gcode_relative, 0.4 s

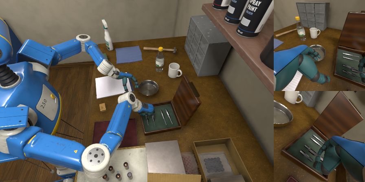R 629 -59 72, -1 0 -100, 100 -7 -1, 1, tips 18 33 107, 19 53 108, 7 44 63. L 570 113 140, 25 -57 -78, -76 -62 21, 70, tips 15 -4 125, 21 -89 125, 4 -89 125. Base. Camera 527 -545 892, 7 64 -76, 98 -17 -6

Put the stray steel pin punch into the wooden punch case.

T1 G91 G1 X59.4 Y15.0 Z-34.1 A-0.1 B-0.2 C1.9 S0.0
T2 G91 G1 X0.1 Y0.3 Z-0.1 A0.0 B0.0 C0.0 S69.8
